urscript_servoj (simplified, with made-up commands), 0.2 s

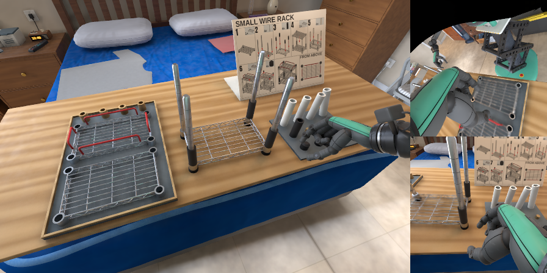R joints 17 73 -18 119 80 -42 36, 481 -217 301, -3 56 -83, 100 7 1, 26, tips 15 18 124, 15 75 125, 7 44 74, -10 40 66, -21 39 60. L joints 144 78 -121 80 135 -115 -98, 384 434 497, 0 -1 -100, 38 93 0, 28, tips 15 -17 125, 15 -77 125, 6 -44 74, -10 -40 66, -21 -39 59. Torso joints 232. Base. Head 6 39. Camera 145 8 682, 68 8 -73, 10 -100 -1
right: servoj([0.2918, 1.2783, -0.3143, 2.0701, 1.3988, -0.7328, 0.6262])
right: rq_move(186)
right: set_thumb([0.015, 0.018, 0.124])
right: set_index([0.015, 0.075, 0.125])
right: set_middle([0.007, 0.044, 0.074])
right: set_ring([-0.010, 0.040, 0.066])
right: set_little([-0.021, 0.039, 0.060])
left: servoj([2.5121, 1.3571, -2.1100, 1.3984, 2.3564, -2.0073, -1.7070])
left: rq_move(181)
left: set_thumb([0.015, -0.017, 0.125])
left: set_index([0.015, -0.077, 0.125])
left: set_middle([0.006, -0.044, 0.074])
left: set_ring([-0.010, -0.040, 0.066])
left: set_little([-0.021, -0.039, 0.059])
set_torso([0.232])
set_base([0.000, 0.000, 0.0000])
set_head([0.0992, 0.6836])

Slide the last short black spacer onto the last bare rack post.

right: servoj([0.3017, 1.2774, -0.2803, 1.9146, 1.5584, -0.7534, 0.4343])
right: set_thumb([0.015, 0.019, 0.124])
right: set_middle([0.007, 0.044, 0.075])
right: set_little([-0.021, 0.039, 0.059])
left: set_ring([-0.009, -0.040, 0.067])
set_base([0.000, 0.000, 0.0002])
